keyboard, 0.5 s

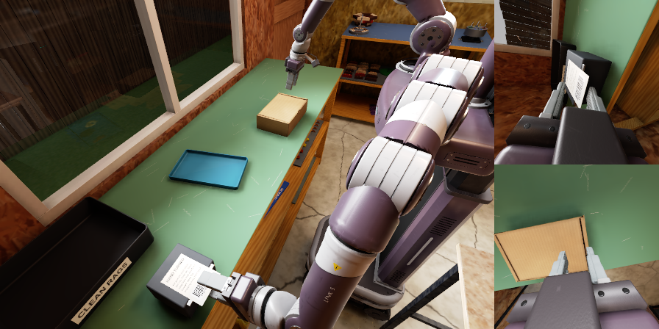R 183 509 1076, -12 99 7, 50 0 86, 38. L -102 557 212, -82 38 42, 34 93 -17, 44. Base. Camera 648, -3 68 73, 100 4 0

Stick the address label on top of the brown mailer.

L> a1 x44
